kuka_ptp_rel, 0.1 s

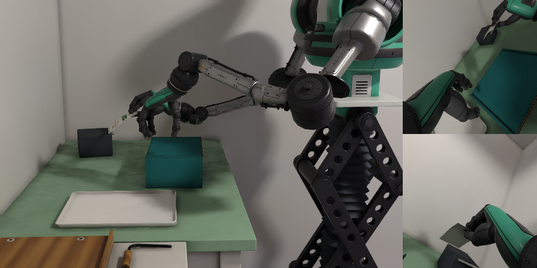R joints 11 29 -27 79 56 29 -25, 611 -234 158, 92 8 -38, 38 4 92, 0, tips 15 39 124, 22 49 125, 4 50 126, -12 45 121, -27 49 110. L joints 37 31 -44 101 39 -69 19, 508 72 156, -3 -4 -100, -89 46 0, 52, tips 15 -14 124, 21 -80 125, 4 -82 125, -12 -84 122, -27 -80 109. Torso joints 406. Base. Camera 477 1439 460, -5 -97 -22, -100 5 0

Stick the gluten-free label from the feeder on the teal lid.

R: PTP_REL {A1 -3.04, A2 -3.13, A3 0.66, A4 3.03, A5 0.58, A6 0.79, A7 -5.04}
L: PTP_REL {A1 -0.01, A2 0.02, A3 0.01, A4 0.05, A5 0.00, A6 -0.01, A7 0.01}
L: GRIP(43.9)
L: SET_thumb({thumb_x 0.1, thumb_y -1.2, thumb_z 0.0})
L: SET_index({index_x 0.0, index_y 1.5, index_z 0.0})
L: SET_middle({middle_x 0.0, middle_y 1.5, middle_z 0.0})
L: SET_ring({ring_x 0.0, ring_y 1.5, ring_z 0.0})
L: SET_little({little_x 0.0, little_y 1.9, little_z 0.0})
